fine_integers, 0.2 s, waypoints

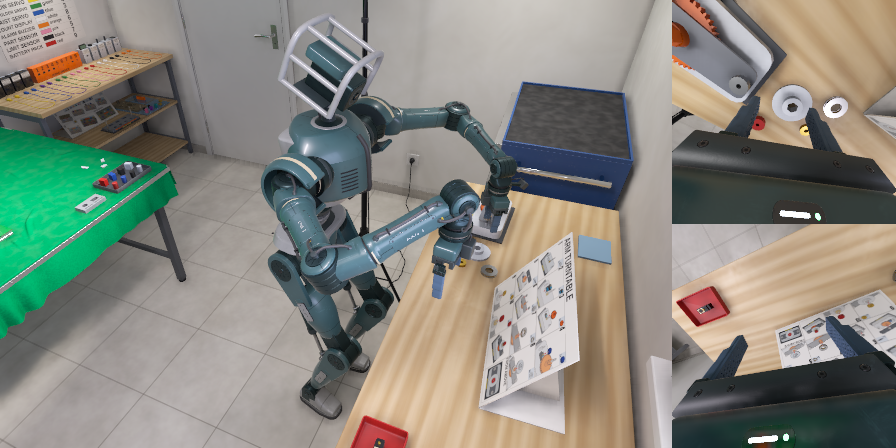R 487 -252 316, 0 0 -100, 0 100 0, 110. L 472 268 110, -1 0 -100, 52 -85 -1, 65. Base. Camera 669 -992 1037, -42 67 -61, 86 51 -3
48687,-25169,31603,1,31409,-2,11000,47226,26788,10951,-30198,-8469,114,6467,0,0,0

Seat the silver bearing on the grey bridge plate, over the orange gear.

48695,-25157,31651,-4,31408,7,11000,49110,21732,9411,-27418,-15178,68,6467,-4,-6,4
